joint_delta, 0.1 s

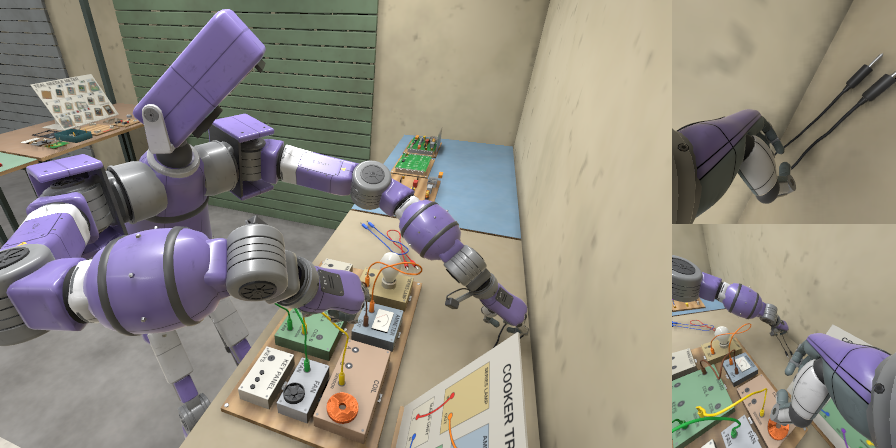R joints 126 29 -87 80 120 -62 -2, 542 20 261, -31 22 -92, 55 83 1, 14, tips 17 27 106, 17 67 108, 6 44 74, -10 40 66. L joints 111 38 -114 44 62 -40 34, 689 459 11, -7 40 -91, -98 -17 0, 7, tips 18 -31 107, 18 -63 108, 6 -43 75, -10 -41 67. Torso joints 401. Base. Camera 868 -306 694, -60 62 -50, 71 70 1

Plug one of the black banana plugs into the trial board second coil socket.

R501500500501500500501500t500500500i499500500m500500500r500500500 L491487474481514522511501t500500500i500500500m500500500r500501499 B500500500
